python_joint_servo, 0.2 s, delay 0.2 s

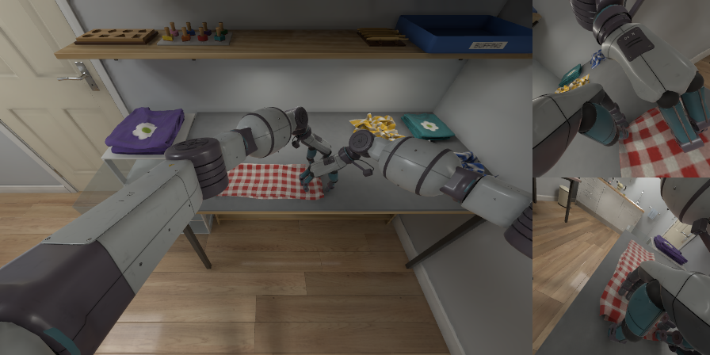R joints 72 47 -73 81 107 -58 -69, 696 -206 822, 0 5 -100, 5 100 5, 65, tips 22 11 153, 30 97 154, 6 96 155. L joints 85 -3 -82 36 103 -57 -63, 808 -218 832, -1 0 -100, -2 100 0, 0, tips 23 -49 154, 31 -66 156, 5 -62 153. Torso joints 523. Base. Head 0 49. Camera 160 0 1495, 66 0 -75, 0 -100 0
right.servo_j([1.255, 0.821, -1.270, 1.414, 1.860, -1.016, -1.210])
right.gripper.move(0.065)
right.move_thumb(0.022, 0.011, 0.153)
right.move_index(0.030, 0.097, 0.154)
right.move_middle(0.006, 0.096, 0.155)
left.servo_j([1.476, -0.059, -1.438, 0.626, 1.806, -0.989, -1.091])
left.gripper.move(0.000)
left.move_thumb(0.023, -0.049, 0.154)
left.move_index(0.031, -0.066, 0.156)
left.move_middle(0.005, -0.062, 0.153)
torso.move(0.523)
base.move(0.000, 0.000, 0.000)
head.move(-0.001, 0.851)

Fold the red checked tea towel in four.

right.servo_j([1.244, 0.812, -1.263, 1.409, 1.872, -1.008, -1.224])
right.gripper.move(0.044)
right.move_thumb(0.021, 0.017, 0.153)
right.move_index(0.030, 0.089, 0.155)
right.move_middle(0.006, 0.088, 0.155)
left.servo_j([1.478, -0.061, -1.436, 0.621, 1.807, -0.991, -1.094])
left.move_thumb(0.026, -0.089, 0.134)
left.move_index(0.028, -0.038, 0.142)
left.move_middle(0.007, -0.051, 0.147)
head.move(-0.003, 0.851)
